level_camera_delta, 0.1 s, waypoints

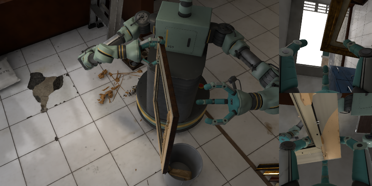R 82 737 774, 100 -2 7, -6 -60 80, 75, tips 0 -45 146, 37 24 146, -42 21 147. L 213 687 461, -100 -4 -7, -7 78 62, 107, tips 0 61 147, 54 -31 146, -53 -30 147. Camera 1713, -1 81 59, 100 1 0

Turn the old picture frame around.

R473486410533510502486t500529492i466472484m546484481 L534506542471510508501t500501500i500499500m500500500
